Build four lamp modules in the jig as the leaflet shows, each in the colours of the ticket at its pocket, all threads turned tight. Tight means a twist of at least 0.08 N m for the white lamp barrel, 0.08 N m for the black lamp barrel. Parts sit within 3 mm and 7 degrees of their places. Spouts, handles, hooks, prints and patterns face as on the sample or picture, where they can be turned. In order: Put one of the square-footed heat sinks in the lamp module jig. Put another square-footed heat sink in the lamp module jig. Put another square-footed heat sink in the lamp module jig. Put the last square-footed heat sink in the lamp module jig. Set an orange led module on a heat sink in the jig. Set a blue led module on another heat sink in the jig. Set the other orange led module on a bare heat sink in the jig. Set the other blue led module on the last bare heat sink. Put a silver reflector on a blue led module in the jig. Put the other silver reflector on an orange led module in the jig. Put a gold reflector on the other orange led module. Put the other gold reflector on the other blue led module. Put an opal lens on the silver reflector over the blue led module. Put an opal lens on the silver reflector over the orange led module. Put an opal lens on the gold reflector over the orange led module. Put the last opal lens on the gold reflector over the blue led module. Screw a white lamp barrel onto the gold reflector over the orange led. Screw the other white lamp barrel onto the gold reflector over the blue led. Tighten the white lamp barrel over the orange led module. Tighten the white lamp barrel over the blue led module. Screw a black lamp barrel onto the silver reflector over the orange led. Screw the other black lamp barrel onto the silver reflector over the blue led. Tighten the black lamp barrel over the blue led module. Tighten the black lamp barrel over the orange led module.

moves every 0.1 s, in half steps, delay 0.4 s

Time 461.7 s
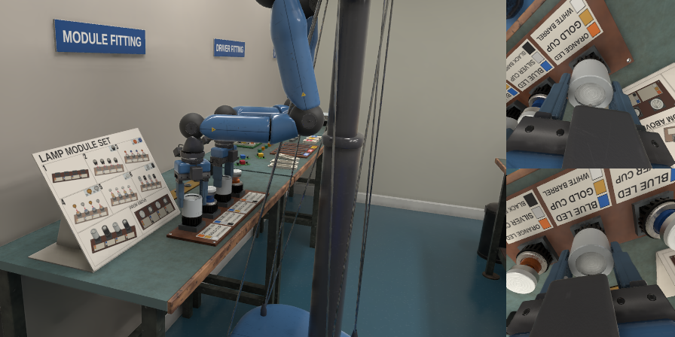C515 R479612606500600500436500423059e543549654 L460612551500600500403500477059e539545551

R501500498500608500500 L498500499499606502500
R499500497500608500500 L499500497500606500500
R498500499498606499500 L498500499497608501500
R498500499498606499500 L498500499497608501500
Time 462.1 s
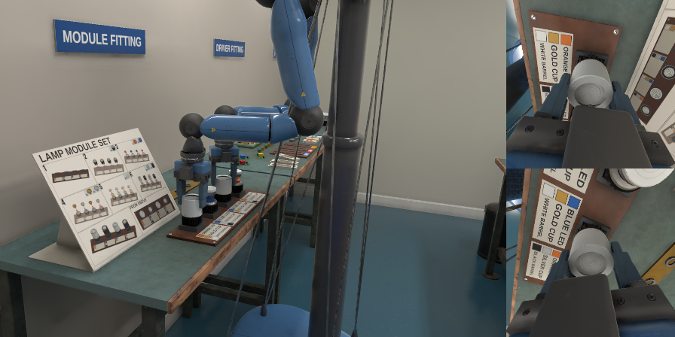C515 R479612606500600500400500494059e543549654 L460612551500600501416500555059e539545551

R500500500500608500500 L498500499499608502500
R500500500500608500500 L498500499500606500500
R500500500499606502500 L498500499499606502500
R500500500499606502500 L498500499499606502500
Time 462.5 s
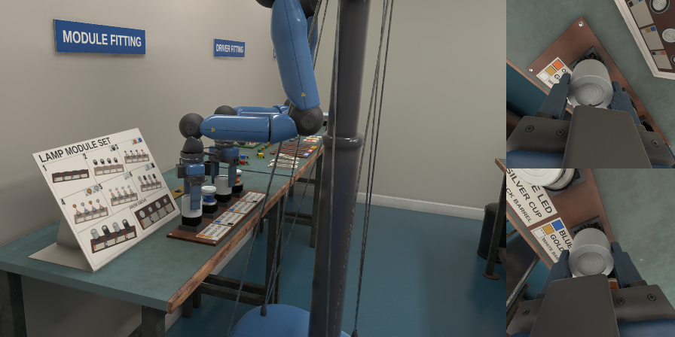C515 R479612606500600500427500568059e543549653 L460612551500600500482500598059e539545551

R500500500500608500500 L498500499499608502500
R498500499500608500500 L498500499499608502500
R498500499500606500500 L497500501499606502500
R500500500500606500500 L497500501499606502500
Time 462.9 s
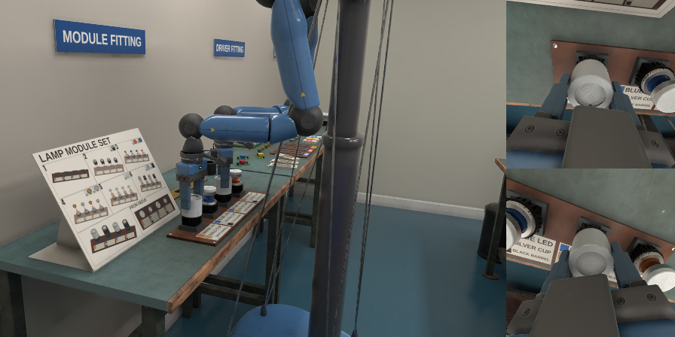C515 R480612606500600500499500600059e543549654 L460612550500600501559499581059e539545552

R500500500499608502500 L499500502499608502500
R500500500499608502500 L500500500501608503500
R498500499500606500500 L500500500501606503500
R498500499500606500500 L499500502501606503500
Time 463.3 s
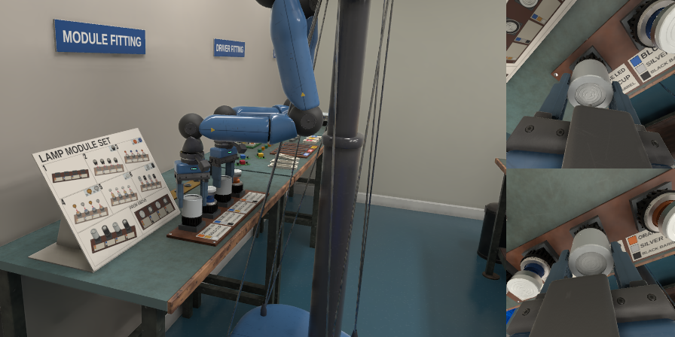C515 R480612605501600500572500569059e543549653 L460612550501600500599499513059e539545551

R500500500500606500500 L499500502500608500500
R500500500500602500500 L499500502500602500500
R500500500500578500500 L500500500502578501500
R500500500500548500500 L500500500502548501500
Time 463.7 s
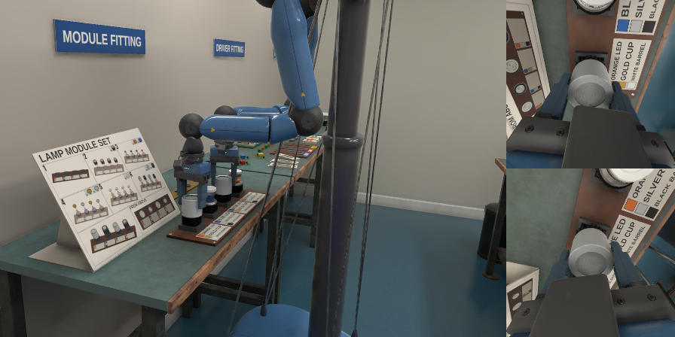C515 R480612605500600500600500495059e543549653 L460612550500600500578500437059e539545551

R500500500500524500500 L500500500502522501500
hold
L500500500500502500500
hold
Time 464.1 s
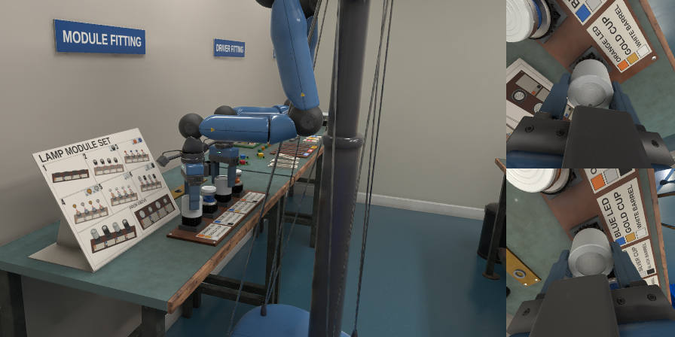C515 R480612605500600500576500435059e543549654 L460612550500600500523500403059e539545551

hold
R500500500500500500516 L500500500502500501516
hold
hold
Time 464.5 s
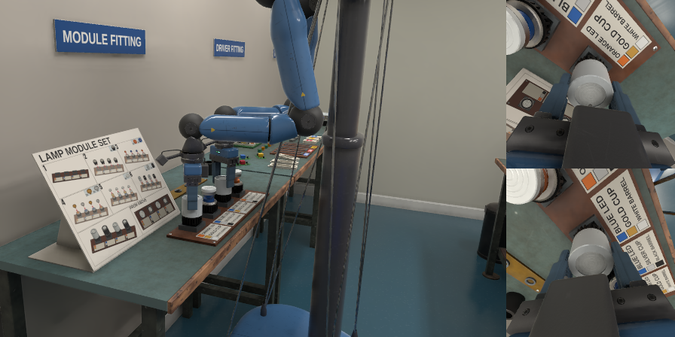C515 R480612605500600500572500430059e543549654 L460612550500600500516500401059e539545551

hold
hold
hold
hold
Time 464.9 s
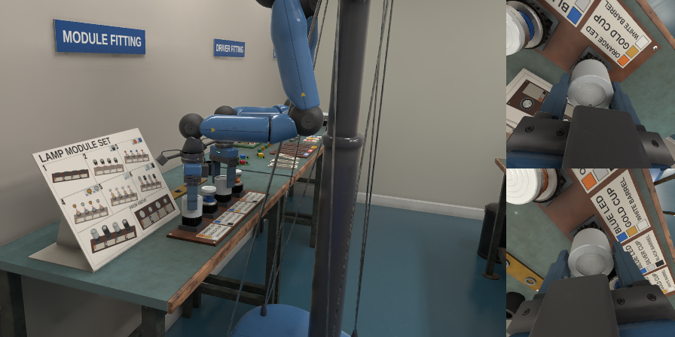C515 R480612605500600500572500430075e543549654 L460612550500600500516500401059e539545551

hold
R500500500500484500500 L500500500500484500500
R500500500500462500500 L500500500500462500500
R500500500500432500500 L500500500500432500500
R500500500500406500500 L500498500500406500500
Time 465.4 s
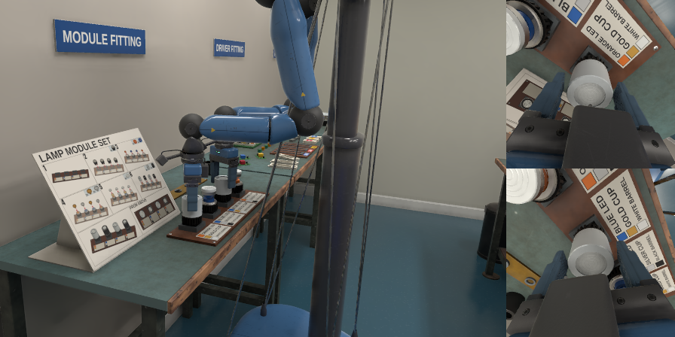C515 R479612605500600500572500430075e543549654 L460612550500600501516501401075e539545551

R500500500500394500500 L500498500500394500500
R500500500500392500500 L500500500500392500500
R500498500500392500500 L500500500500392500500
R500498500500390500500 L500500500500390500500
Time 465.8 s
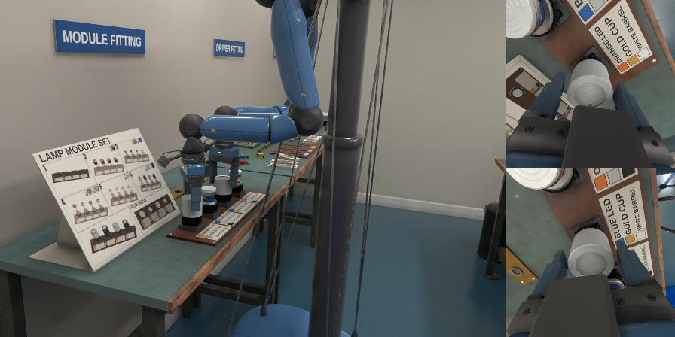C515 R479612605500600500593500463075e543549654 L460612550500600501552501415075e539545551

R500500500500390500500 L500500500501390498500
R500500500500392500500 L500500500501392498500
R500500500500392500500 L500500500500392500500
R500500500500392500500 L500500500500390500500
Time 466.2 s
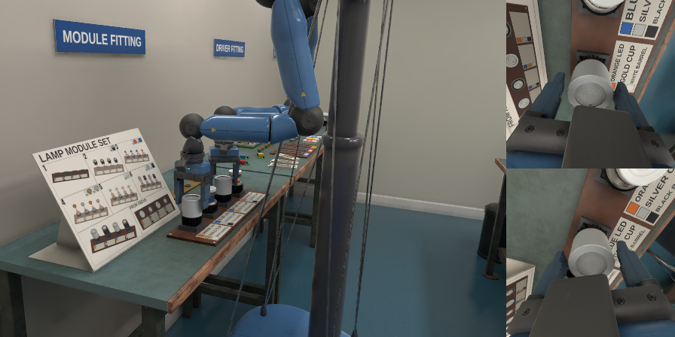C515 R479612605500600500591500542075e543549653 L460612550499600500598501480075e540545551

R500500500500390500500 L500498500500390500500
R500500500499390502500 L500498500500392500500
R500500500500392500500 L500500500500392500500
R502498501502392501500 L500500500500392500500
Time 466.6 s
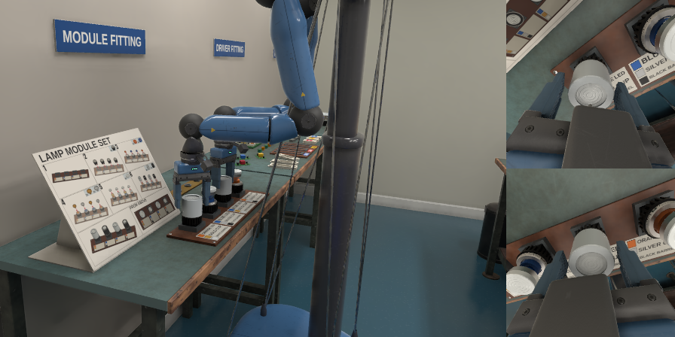C515 R479612605500600500530500595075e543549653 L460612550500600500581500559075e539545551

R500498500500390500500 L500500500500390500500
R500500500500390500500 L500500500502390501500
R500500500500392500500 L500500500502392501500
R500500500500392500500 L500500500500392500500
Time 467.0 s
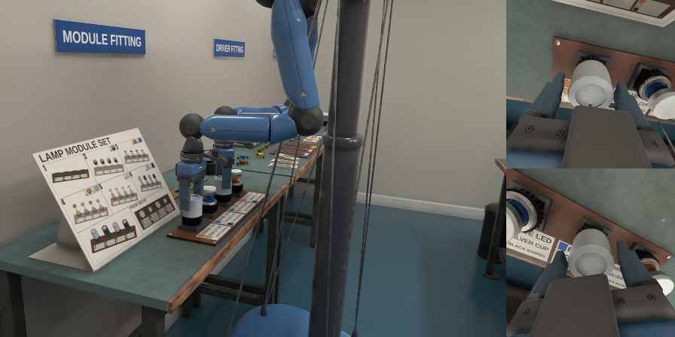C515 R479612605500600500450500587075e543549654 L460612550500600500512500599075e539545551

R500500500500392500500 L500498500501392498500
R500500500500392500500 L500498500500390500500
R500500500500390500500 L500500500500390500500
R500500500500390500500 L502500501502392501500
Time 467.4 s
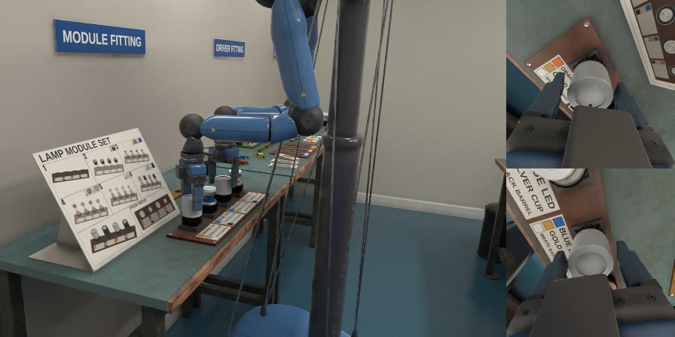C515 R479612605500600500402500522075e543549653 L460612550500600500435500576075e539545551

R500498500499392502500 L500500500502392501500
R500498500499392502500 L500500500500390500500
R502500501502390501500 L500500500500390500500
R500500500502390501500 L500500500500392500500
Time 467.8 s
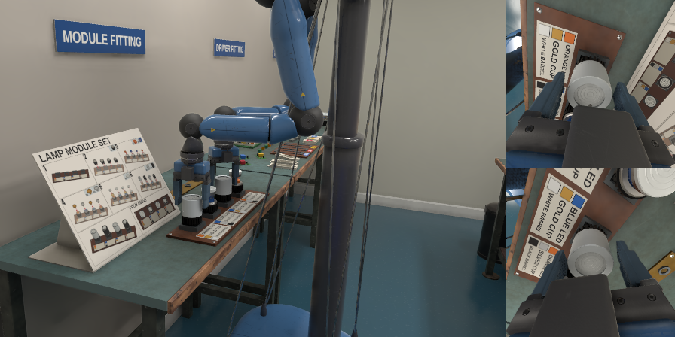C515 R479612605501600500418500443075e543549653 L460612550500600500400500503075e539545551

R500500500500392500500 L500500500500392500500
R500500500500398500472 L500498500500398500472
R500500500500434500500 L500498500500434500500
R500500500500472500500 L500500500500472500500
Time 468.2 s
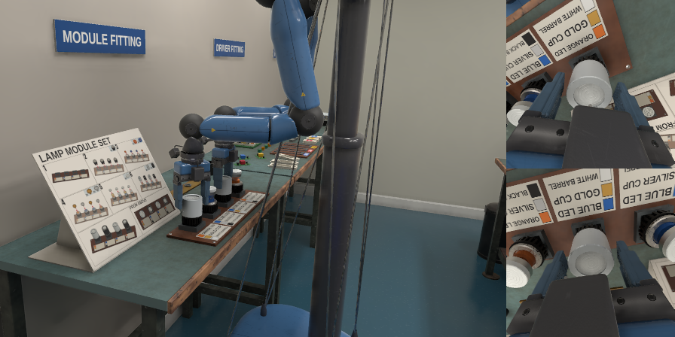C515 R480612605500600500486500401075e543549654 L460612550500600500430500428075e539545551

R500500500500492500500 L500500500500492500500
hold
hold
L500500500500500500500
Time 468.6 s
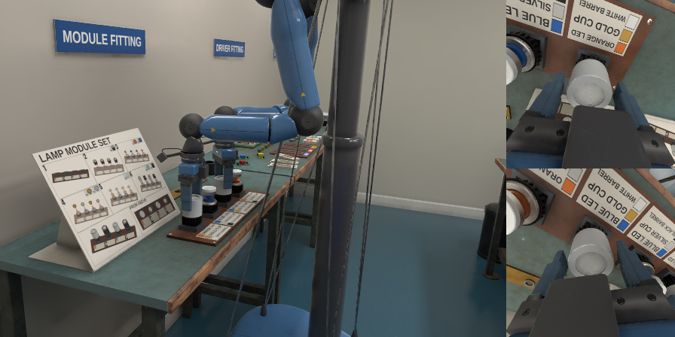C515 R479612605500600500545500411073e543549654 L460612550500600500483500401075e539545551

hold
hold
R500498500500516500500 L500500500500516500500
R500498500500536500500 L500500500500536500500
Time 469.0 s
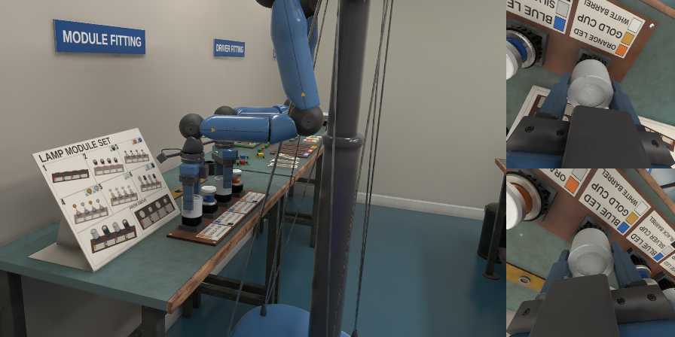C515 R479612605500600500547500412059e543549653 L460612550500600500485500401059e539545551

R500498500500568500500 L500500500500568500500
R500498500500594500500 L500500500500596500500
R500498500500606500500 L500500500500606500500
R500498500500610500500 L500500500500608500500
R500498500500610500500 L500500500500610500500
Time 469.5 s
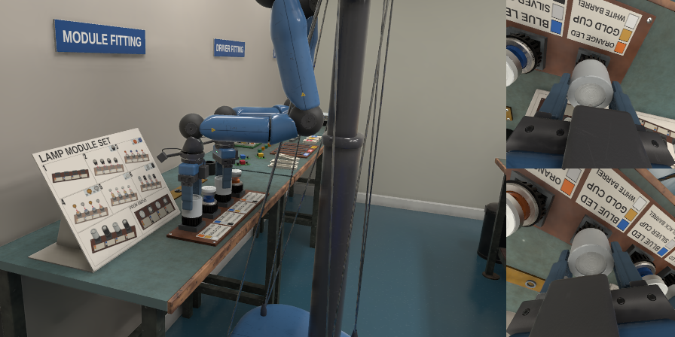C515 R479612605500600500529500404059e543549654 L460612550500600500466500406059e539545551

R500498500500610500500 L500500500500610500500
R500498500500610500500 L500500500500610500500
R500500500500610500500 L498500499498610499500
R500500500500610500500 L498500499498610499500
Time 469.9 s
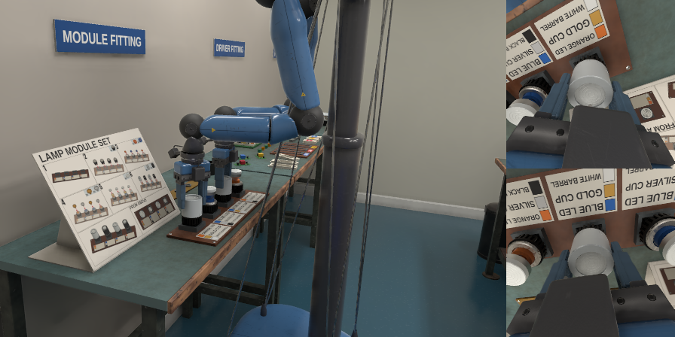C515 R479612606500600500451500413059e543549653 L460612551500600500409500459059e539545551

R500500500500606500500 L499500497499604502500
R498500499500460500500 L500500500500460500500
L501500503501416498500
R500500500500444500500
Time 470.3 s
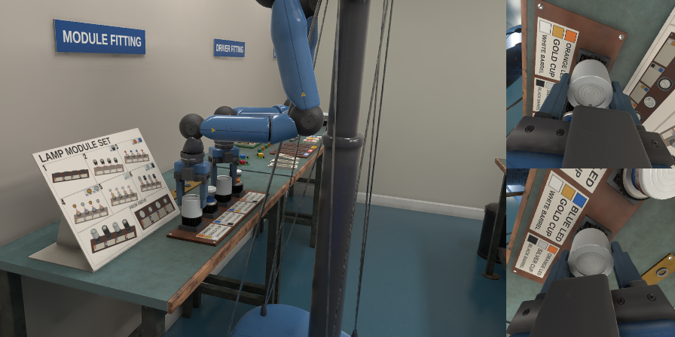C515 R480612606500600500403500477059e543549653 L460612550500600500408500540059e539545551

hold
hold
R500500500500516500500 L501500503502516501500
R500500500499532502500 L501500503502534501500
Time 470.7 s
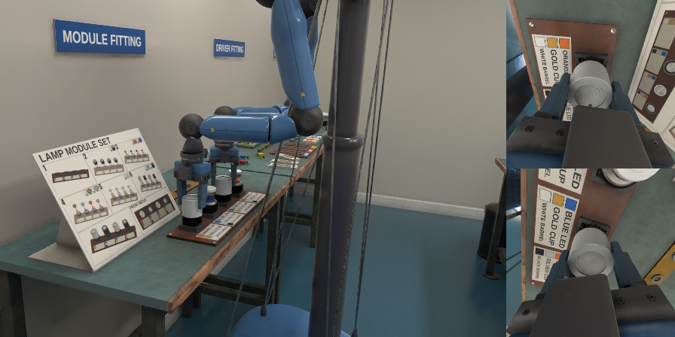C515 R479612606500600501404500471059e543549653 L460612550500600500406500533059e539545551

R500500500500548500500 L499500502500548500500
R498500499500560500500 L499500502500560500500
R498502499500564500500 L500500500502564501500
R498502499500562500500 L502500501502564501500
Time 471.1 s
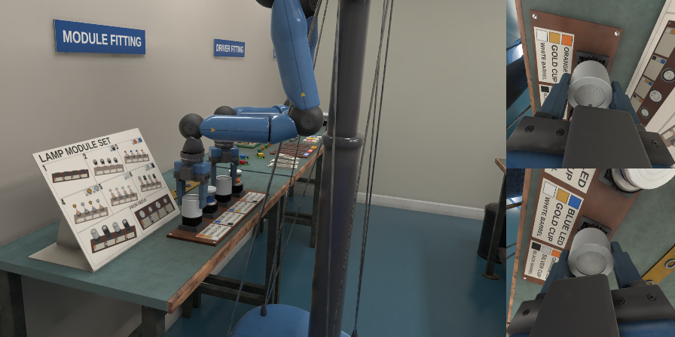C515 R480612606500600500403500478059e543549654 L460612550500600500408500540059e539545551

R500500500500554500500 L499500502500554500500
R500500500500542500500 L499500502500544500500
R500500500500526500500 L497500501502526501500
hold
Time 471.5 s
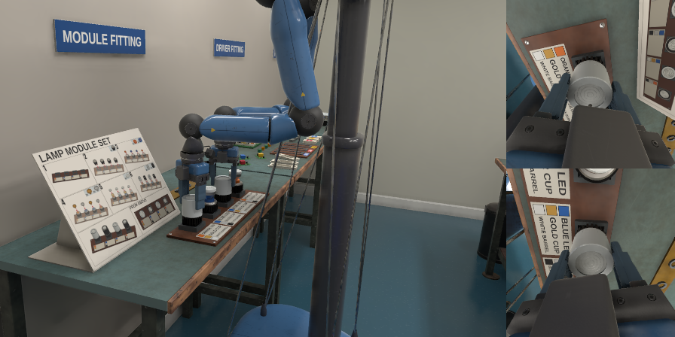C515 R480612606500600500402500520059e543549653 L460612550500600500433500574059e539545551

hold
R499500502500502500515 L497500501500504500515
hold
hold
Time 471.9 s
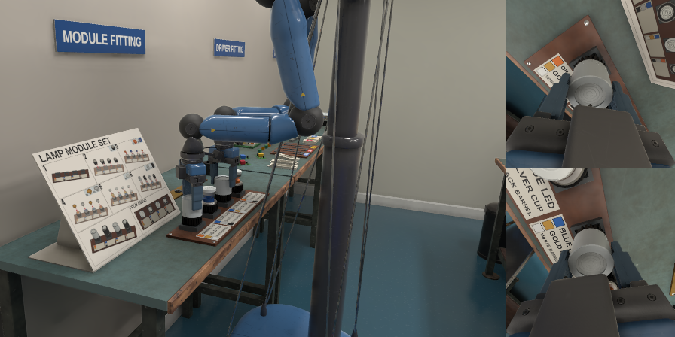C515 R480612605500600500410500543059e543549653 L460612551500600501453500588059e539545551

hold
R500500500
hold
L503500499
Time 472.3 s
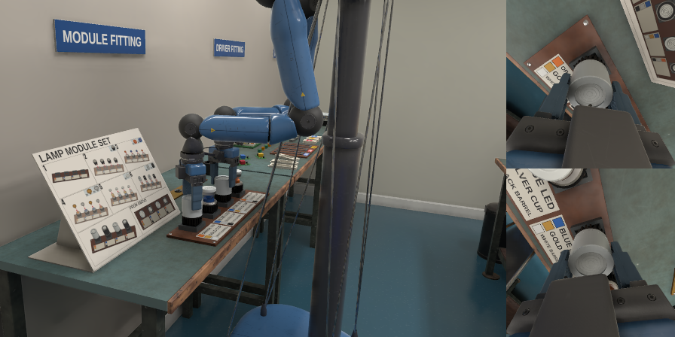C515 R480612606500600500410500544068e543549653 L460612551501600500454500589059e539545551

hold
hold
hold
hold
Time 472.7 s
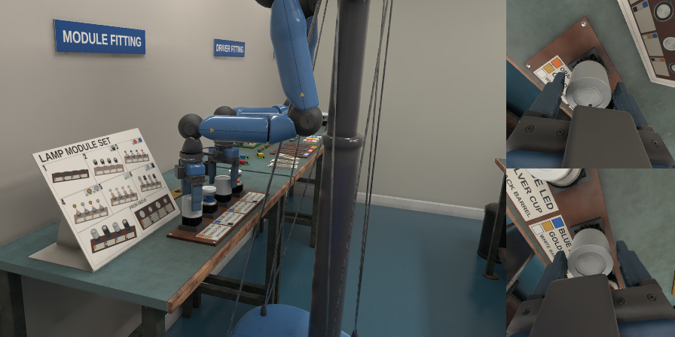C515 R479613606500600500410500544074e543549653 L460612551500600501455500589074e539545551

R500486500500504500500 L500486500
R499468502500508500500 L500468500
R499452506500516500500 L499450502
R498444515500522500500 L497442510500502500500
R491458543500530500500 L490456533500506500500
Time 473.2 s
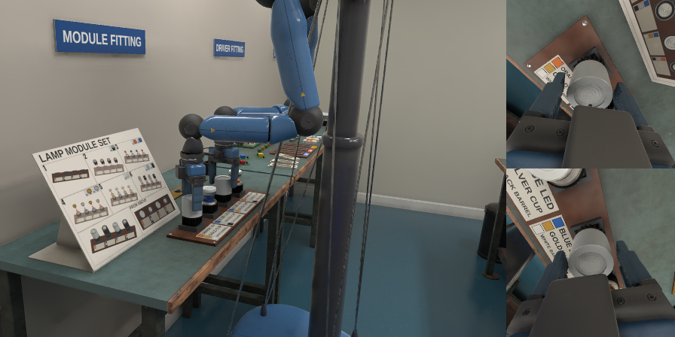C515 R480612606500600500410500545074e543549653 L460612551500600501455500589074e539545551

R485478574500538500500 L481474561501512498500
R480496595500546500500 L472490583502516497500
R479506604500548500500 L467498597502518497500
R477512607500550500500 L464502602502520497500
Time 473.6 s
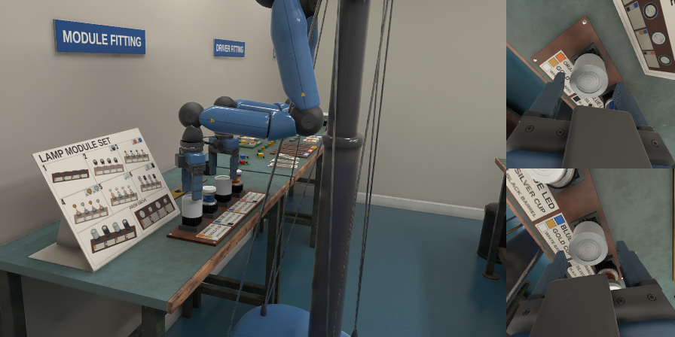C515 R479602608500600500417500556074e545549655 L459601552500600500456500590074e538545550

R477512607503550499500 L464504602502520497500
R477512607503550499500 L465506600502520497500
R478514605502550501500 L463508599502522497500
R478516605502548501500 L459510599502524497500
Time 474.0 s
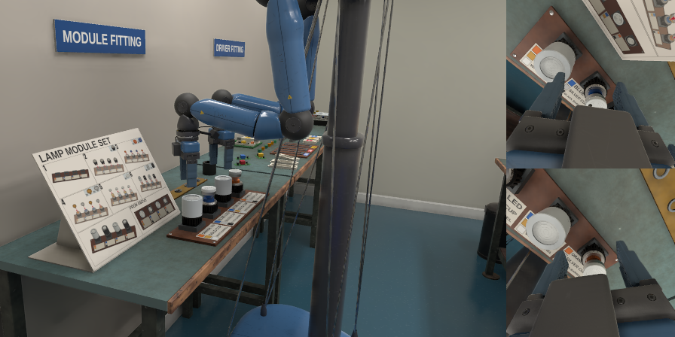C515 R475601629500600499441501581074e550549656 L453599571502600501467500595074e525548546

R475518606502548501500 L452510595501528498500
R474518608502550501500 L441514586502538501500
R477518607503550499500 L429518574502546501500
R477518607503550499500 L416520560502554504500
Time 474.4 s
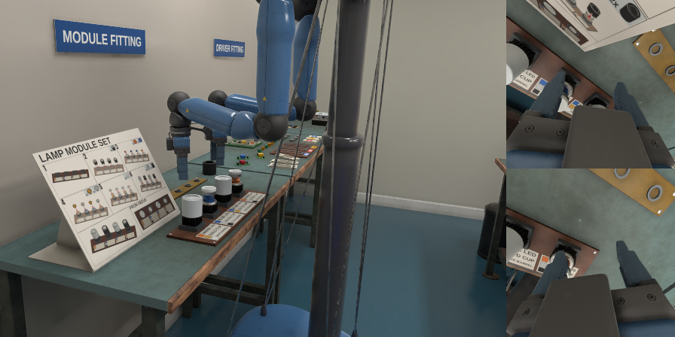C515 R470604652500600499476501597074e549549654 L445601593505600501483500599074e508549553

R475518606502548501500 L407522548502562504500
R476516604502546501500 L403524539501566505500
R476516604502542501500 L405524533503564506500
R480514595500534500500 L415522527504558505500
